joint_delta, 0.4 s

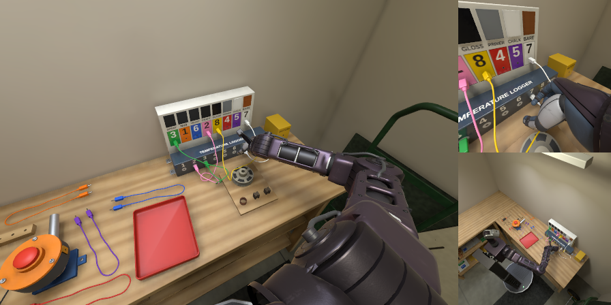R joints 12 67 -27 102 25 -55 120, 507 -390 111, 52 29 -80, 36 -93 -10, 13, tips 13 21 104, 13 57 105, 5 37 62, -8 34 55, -18 33 49. Torso joints 762. Base. Head -37 46. Camera 114 -24 638, 56 -43 -71, -60 -80 1

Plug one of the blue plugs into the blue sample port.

R571452436563504503391501t500499500i499500500m500500500r500500501l500500500 T502 B500500500
